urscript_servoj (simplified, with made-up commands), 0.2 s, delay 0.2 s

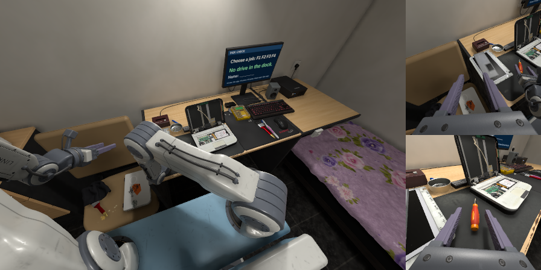R joints -43 77 98 -91 67 -5, 724 -73 42, 66 -64 -39, -69 -72 0, 55. L joints 28 25 137 112 43 21, 712 244 252, 71 -33 -62, -42 -91 0, 45. Torso joints 737. Camera 234 -27 726, 62 -23 -75, -34 -94 0
right: servoj([-0.7564, 1.3479, 1.7093, -1.5841, 1.1645, -0.0903])
right: rq_move(78)
left: servoj([0.4960, 0.4386, 2.3927, 1.9580, 0.7529, 0.3666])
left: rq_move(112)
set_torso([0.737])

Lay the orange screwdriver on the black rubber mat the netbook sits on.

right: servoj([-0.7470, 1.0140, 1.9370, -1.5043, 0.9818, -0.2276])
